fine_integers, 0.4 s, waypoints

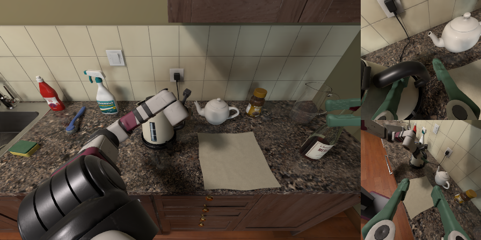R 557 0 377, -16 86 -49, 98 19 0, 52. L 510 440 158, 64 48 -60, 59 -80 0, 54. Camera 110 59 596, 53 53 -66, 70 -71 0
55686,-17,37660,-13944,-16917,-8201,5203,51027,44005,15774,-24498,-8054,-12278,5419

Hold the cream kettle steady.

55672,-15,37671,-13941,-16919,-8201,5203,50995,43975,15737,-24425,-8027,-12352,1419
